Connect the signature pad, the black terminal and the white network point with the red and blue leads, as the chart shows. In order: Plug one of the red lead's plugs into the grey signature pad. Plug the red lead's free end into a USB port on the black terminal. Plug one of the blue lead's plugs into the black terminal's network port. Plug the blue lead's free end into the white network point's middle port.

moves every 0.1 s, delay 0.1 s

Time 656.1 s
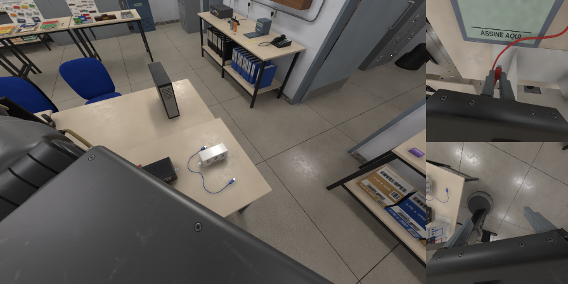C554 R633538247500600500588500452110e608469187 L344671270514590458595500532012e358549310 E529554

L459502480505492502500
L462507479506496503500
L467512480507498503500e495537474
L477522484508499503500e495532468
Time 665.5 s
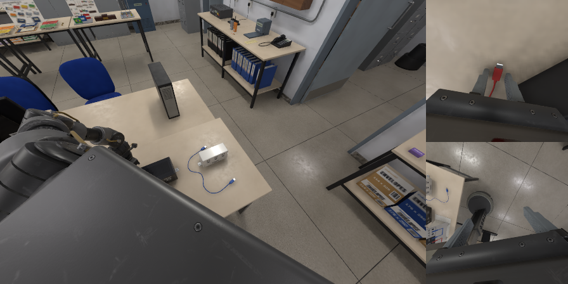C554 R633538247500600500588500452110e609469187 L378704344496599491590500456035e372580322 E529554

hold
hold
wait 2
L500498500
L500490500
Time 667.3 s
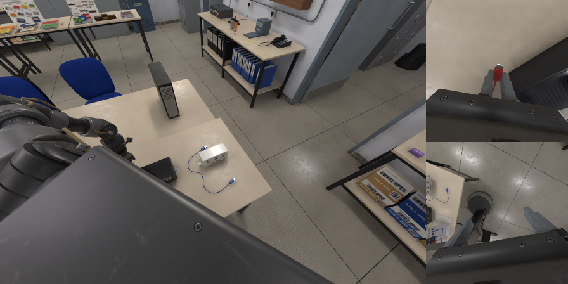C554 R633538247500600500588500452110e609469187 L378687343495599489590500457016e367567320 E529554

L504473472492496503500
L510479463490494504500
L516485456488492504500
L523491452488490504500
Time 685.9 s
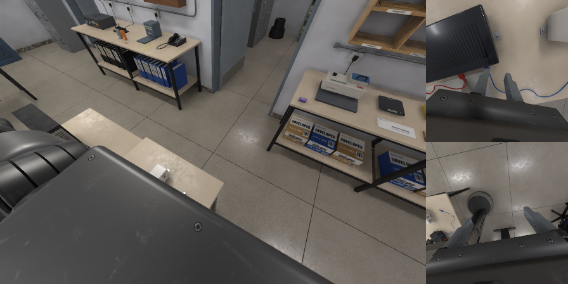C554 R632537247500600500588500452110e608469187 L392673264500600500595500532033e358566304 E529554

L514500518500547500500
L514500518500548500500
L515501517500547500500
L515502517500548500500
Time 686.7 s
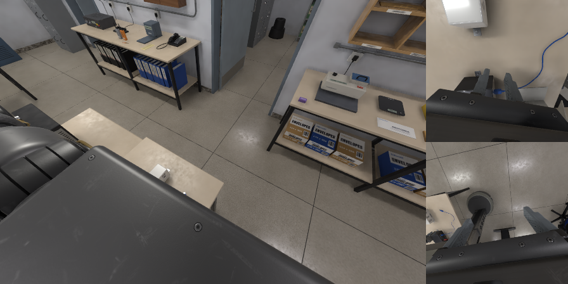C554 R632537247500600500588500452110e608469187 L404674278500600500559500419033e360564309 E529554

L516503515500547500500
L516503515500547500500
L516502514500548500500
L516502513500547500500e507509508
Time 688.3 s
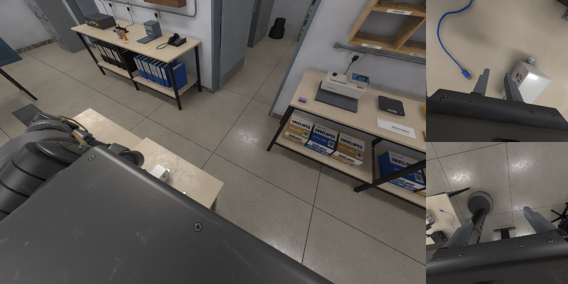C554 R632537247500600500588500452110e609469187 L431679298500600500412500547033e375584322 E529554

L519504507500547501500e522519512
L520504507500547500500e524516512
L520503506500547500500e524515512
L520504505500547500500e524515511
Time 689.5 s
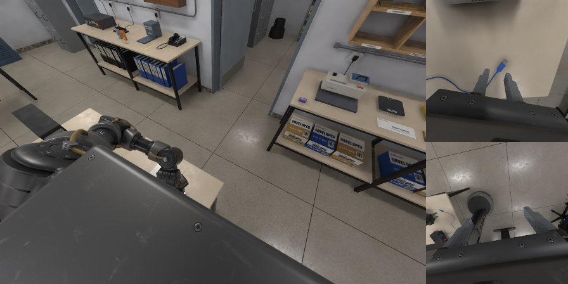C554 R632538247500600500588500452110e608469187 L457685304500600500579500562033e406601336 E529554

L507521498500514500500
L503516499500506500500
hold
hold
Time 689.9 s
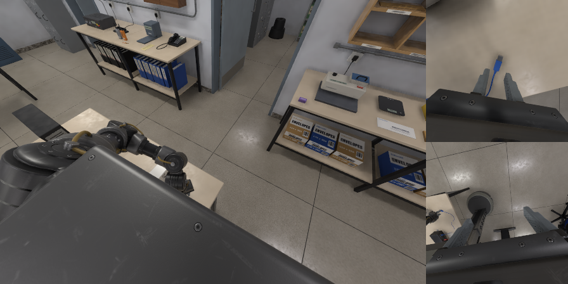C554 R632538247500600500588500452110e609469187 L461693303500600500591500541033e409606334 E529554

L500500500
L500500500
L500500500501500500500
L499502502504502501500
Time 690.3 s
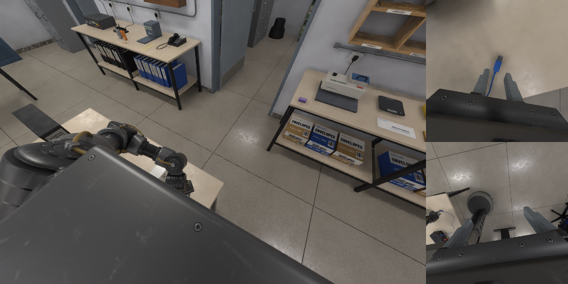C554 R632538247500600500588500452110e608469187 L461694303500600500591500541033e409606334 E529554

L498505503507505502500
L498508503508506503500
L498510502507505503500
L499514501
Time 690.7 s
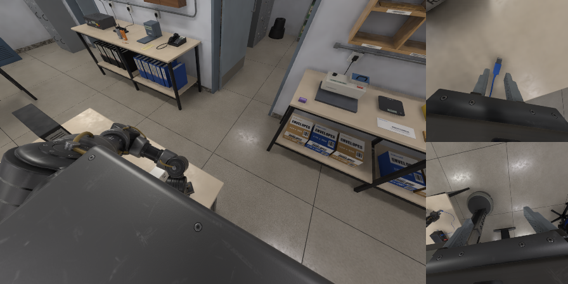C554 R632537247500600500588500452110e609469187 L461696304498600508593499536033e412608333 E529554

L499517500
L499515500
L499511501
L500506501
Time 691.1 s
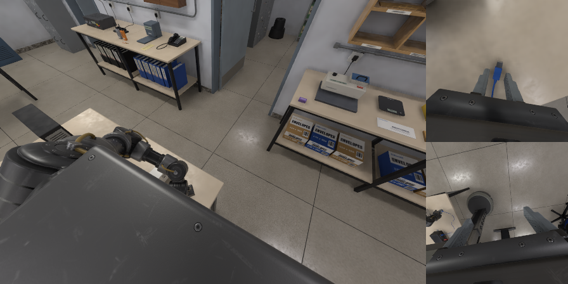C554 R632538247500600500588500452110e609469187 L460702304496599511594500534033e412611331 E529554

hold
hold
L501500499500500500474
hold
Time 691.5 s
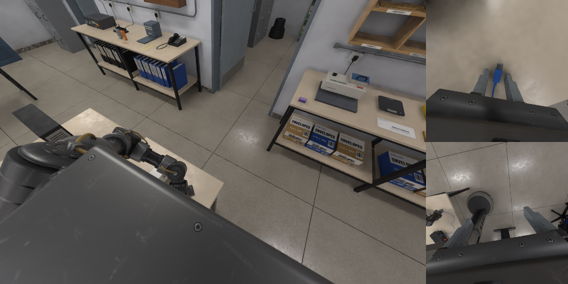C554 R632538247500600500588500452110e609469187 L460703305496599511594500534033e411611331 E529554

hold
hold
hold
hold
L500495500
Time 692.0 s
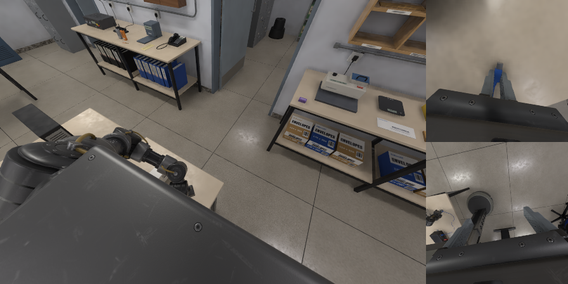C554 R632538247500600500588500452110e609469187 L460703305496599511594500534014e412611331 E529554

L500485499
L500479500
L500480501
L500486501e511496509
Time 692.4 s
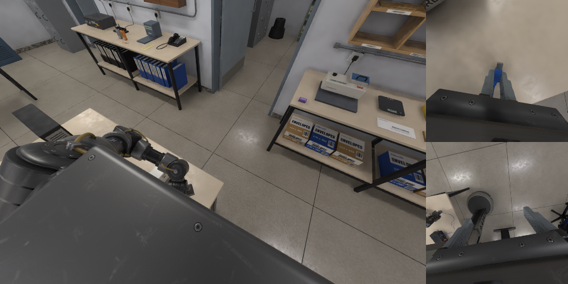C554 R632538247500600500588500452110e609469187 L460696304497599511594499534014e413610333 E529554

L500493500e509497507
hold
hold
hold
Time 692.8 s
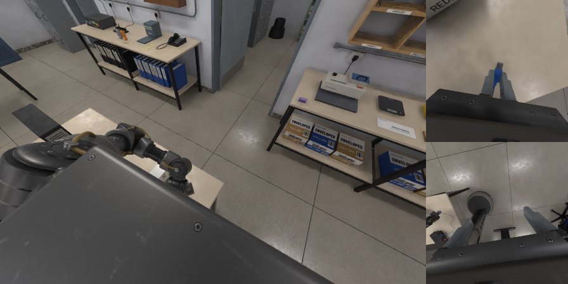C554 R632538247500600500588500452110e608469187 L460695304496599511594500534014e415609334 E529554

L490497503500494500500
L479494507500486500500
L468493510500478500500
L462494511500473500500
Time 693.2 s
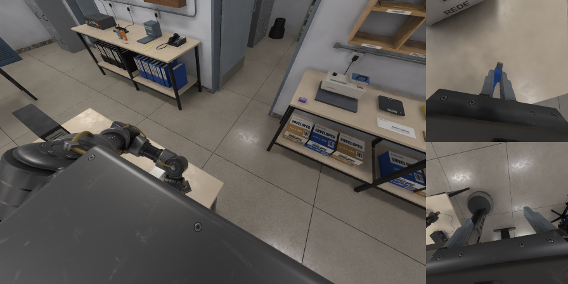C554 R632538247500600500588500452110e608469187 L455693306495599511589500545014e411607334 E529554

L461497511500470500500
L463500510500471499500
L465502510500475500500
L469502511501482500500
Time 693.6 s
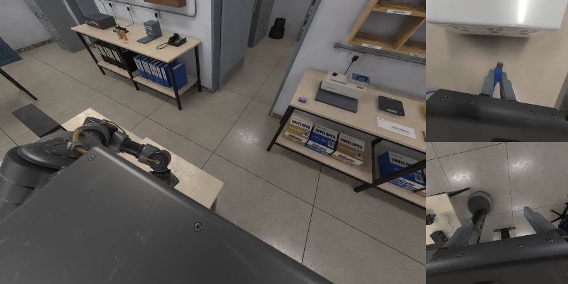C554 R633537247500600500588500452110e609469187 L439692310491599508564500577014e395598331 E529554

L477501511501489500500
L484500509
L492500505
L497500502500500500500
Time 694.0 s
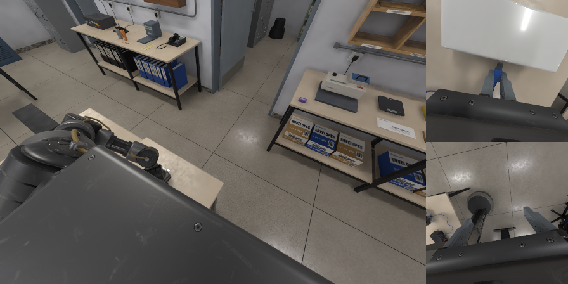C554 R632537247500600500588500452110e609469187 L430693315490599507553500585014e385591328 E529554

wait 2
L500500500
hold
L498500500
L497500501
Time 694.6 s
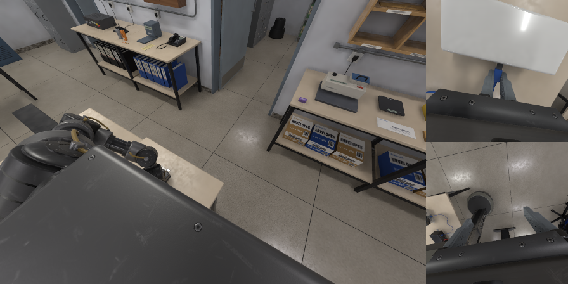C554 R632538247500600500588500452110e609469187 L430693315490599507552500585014e384590328 E529554

L497500501
L496500502
L493500504
L490499506
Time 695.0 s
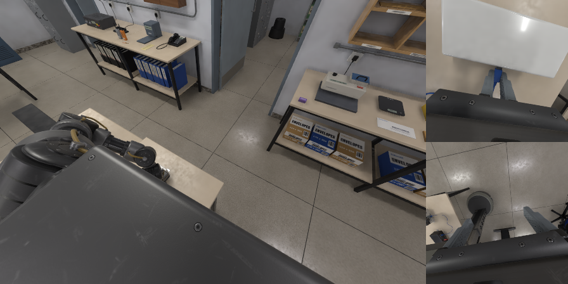C554 R632538247500600500588500452110e609469187 L429693315490599507552500585014e383590328 E529554

L488499507
L488499507
L489500507
hold
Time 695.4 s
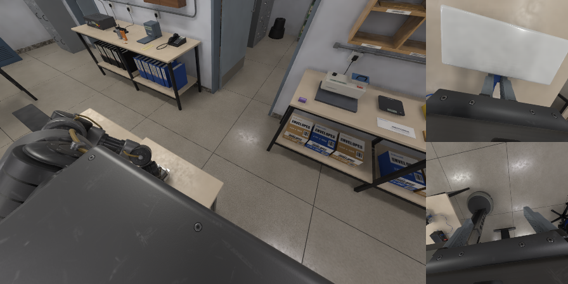C554 R632538247500600500588500452110e608469187 L426693317492599506552500585014e380586327 E529554

L495500503
L499500501
L500500499
L502500499
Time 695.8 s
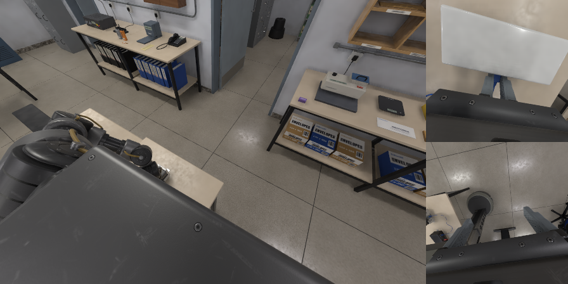C554 R632538247500600500588500452110e608469187 L426693317490599506552500585014e381587327 E529554

L502500498
hold
hold
hold
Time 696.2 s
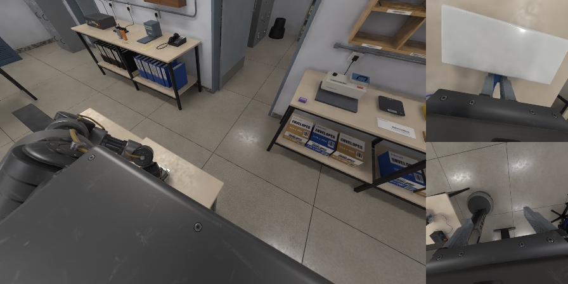C554 R632537247500600500588500452110e609469187 L426693317489599507552499585014e382588327 E529554

hold
L502499498499500499514
L502499498499500499511
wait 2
L500496500
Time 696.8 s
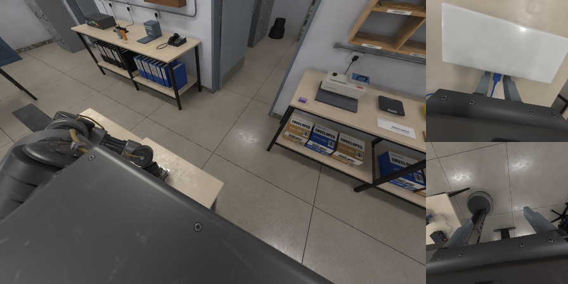C554 R632538247500600500588500452110e609469187 L427693316490599507552500585025e381588327 E529554

L500490500
L500480500
L500471500500498500500
L500463500500494500500
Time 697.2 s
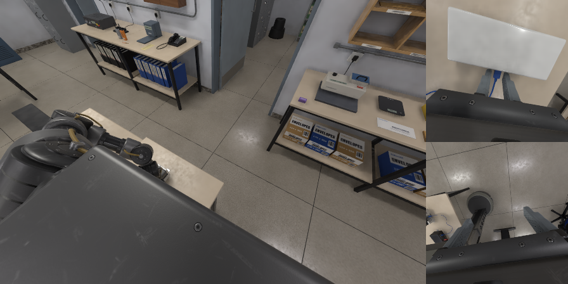C554 R632537247500600500588500452110e609469187 L427689316490599506552500585025e381586328 E529554

L500456500500489501500
L499455500500485501515
L499459501500481501500e506480517
L498468501500482501500e507479517
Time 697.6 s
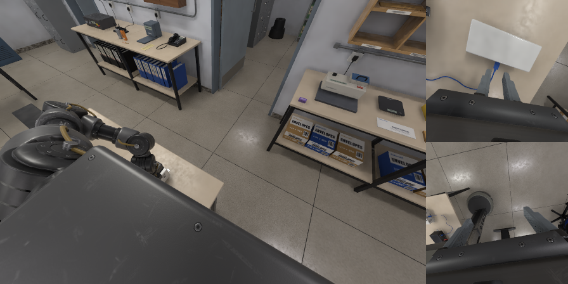C554 R632538247500600500588500452110e609469187 L427672316490599505541499591025e380579331 E529554

L498476501500485501500e506482514
L498486499499491501500e504488508
L500494499
L500498500500499500500
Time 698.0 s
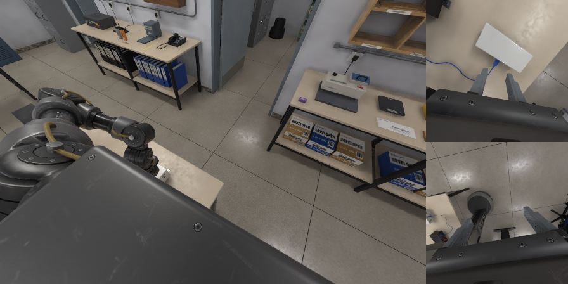C554 R632538247500600500588500452110e608469187 L426662316488599503521500598040e382572336 E529554

L500500500
hold
hold
hold
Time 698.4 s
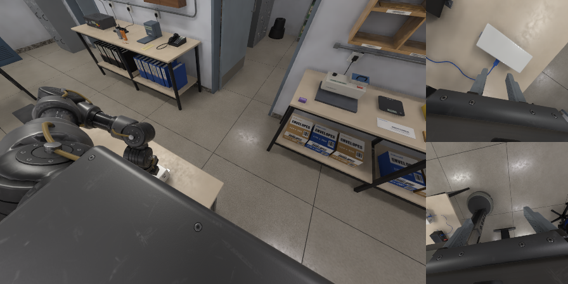C554 R632538247500600500588500452110e609469187 L426661316488599503520499598040e382571336 E529554

hold
hold
hold
hold
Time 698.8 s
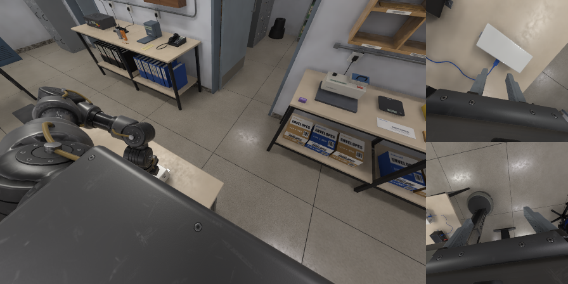C554 R632538247500600500588500452110e609469187 L426661316488599503520500598040e382571336 E529554

hold
hold
hold
hold
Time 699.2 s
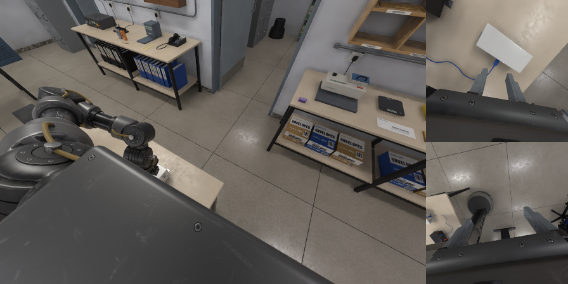C554 R632538247500600500588500452110e609469187 L426661316488599503520500598040e382571336 E529554

done
